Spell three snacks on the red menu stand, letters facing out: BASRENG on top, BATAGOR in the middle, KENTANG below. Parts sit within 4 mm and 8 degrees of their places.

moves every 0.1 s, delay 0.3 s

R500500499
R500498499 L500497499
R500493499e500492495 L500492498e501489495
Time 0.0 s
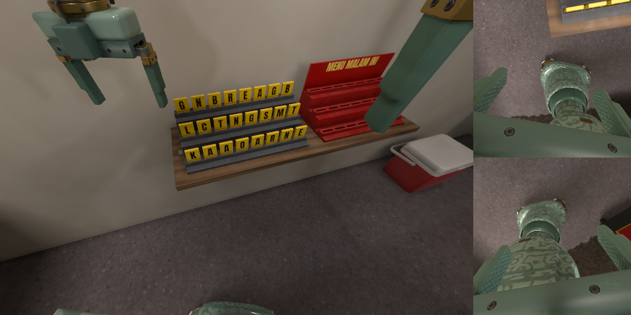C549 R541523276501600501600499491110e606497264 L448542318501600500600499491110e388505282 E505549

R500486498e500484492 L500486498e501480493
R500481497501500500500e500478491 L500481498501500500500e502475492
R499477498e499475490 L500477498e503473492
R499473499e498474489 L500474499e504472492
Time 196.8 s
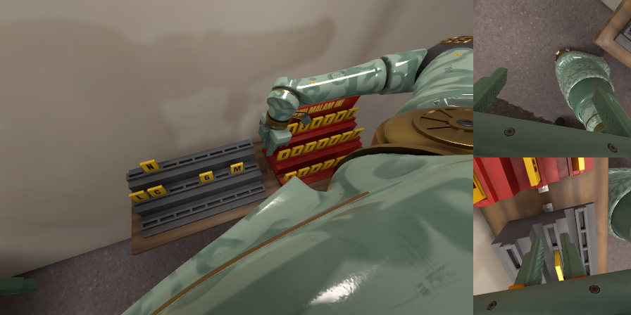C556 R518621336495600498533500406023e587544332 L389600234500600501579500562110e376532164 E462556

R447494494501500499500
R448494494
R448494493
R448494493500500499500
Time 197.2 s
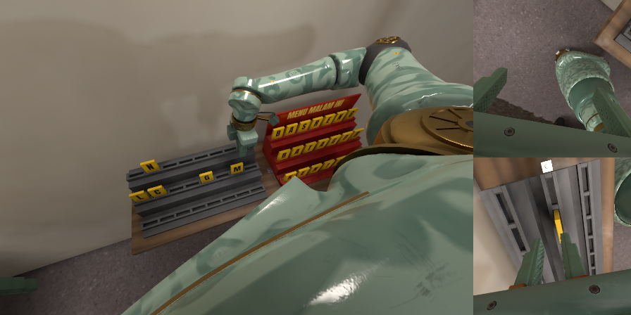C556 R497619334496600499533500406023e570547340 L389600234500600501579500562110e376532164 E462556

R448493493501499499500
R448493493
R448494493501500500500
R448494494501500499500
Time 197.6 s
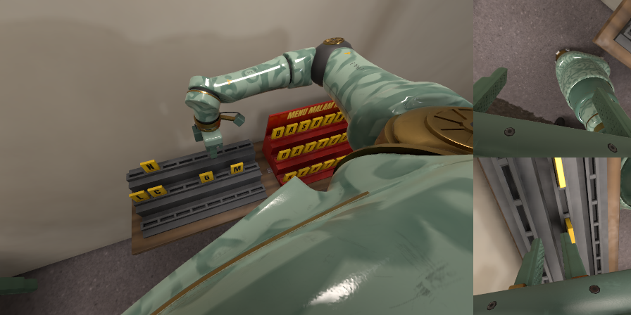C556 R471616331499600500533501406023e539549344 L389600234500600501579500562110e376532164 E462556

R448493494
R447494493
R449498494
R455506495500500501500
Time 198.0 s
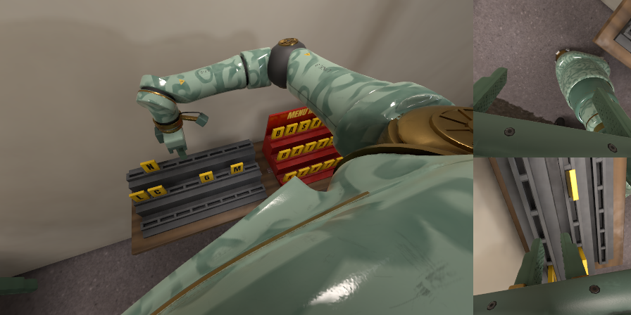C556 R448614328501600502534502406023e515548339 L389600234500600501579500562110e376532164 E462556

R465516496
R480528499
R493535501
R499530502
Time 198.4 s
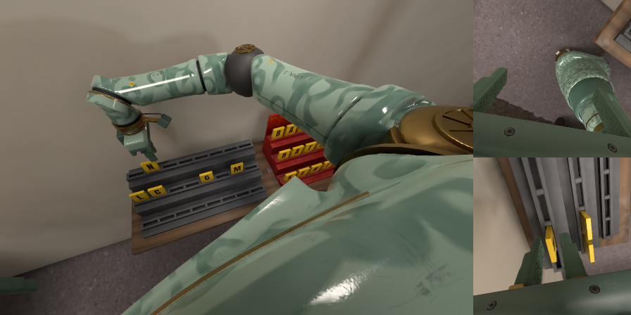C556 R427614325501600502534501406023e497549328 L389600234500600501579500562110e376532164 E462556

R501521502
R501510500
hold
R501500500
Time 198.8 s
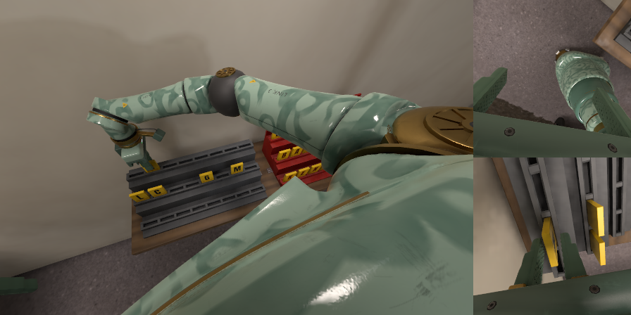C556 R423627325500600502534502406023e494556324 L389600234500600501579500562110e376532163 E462556

hold
hold
R500500500500500500477
hold
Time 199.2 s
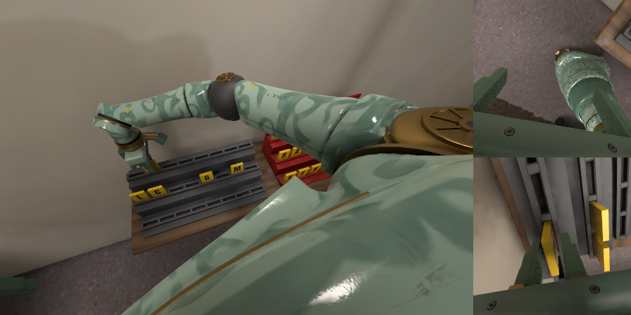C556 R423629325500600502534502406023e494557324 L389600234500600501579500562110e376532164 E462556

hold
hold
hold
hold
hold
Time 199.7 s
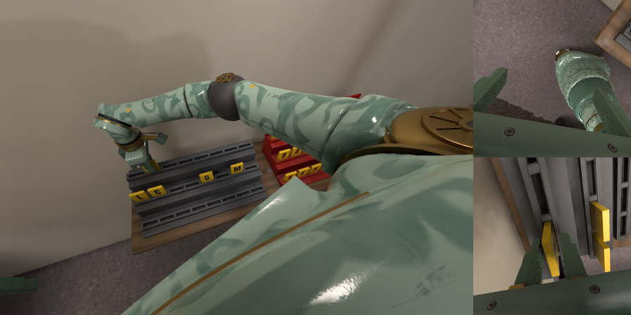C556 R423629325500600502534502406023e494557324 L389600234500600501579500562110e376532163 E462556

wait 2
R500498500
R500495501
R500490501
R500484501
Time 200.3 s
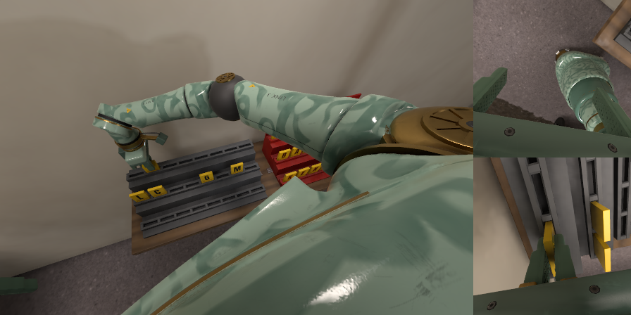C556 R423629326500600502534502406008e494557324 L389600234500600501579500562110e376532163 E462556

R501474499
R502464497
R506462493
R513469488
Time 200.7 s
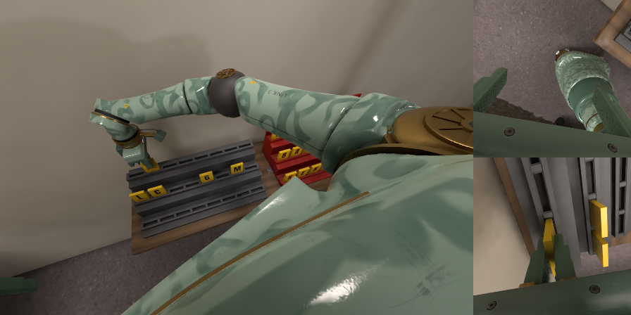C556 R423623326500600502534502406008e494552325 L389600234500600501579500562110e376532163 E462556

R526481489e521494517
R540492496
R549501502
R554506505
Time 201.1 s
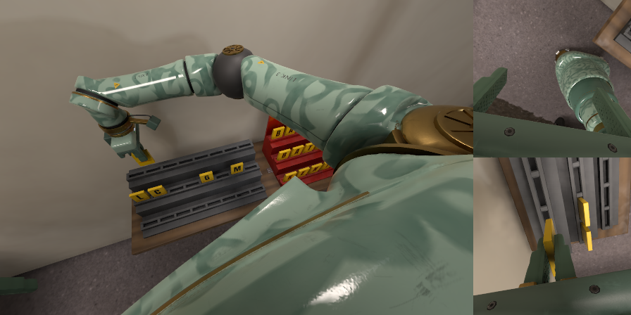C556 R427609322499600503534503406008e501546332 L389600234500600501579500562110e376532164 E462556

R555508506
R555508507
R555508507
R556508507
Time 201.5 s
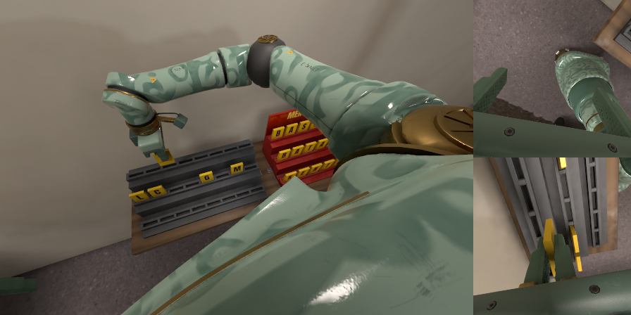C556 R448610323499600502534502406008e521546341 L389600233500600501579500562110e376532163 E462556

R556508507
R555508507
R555508506
R555508506
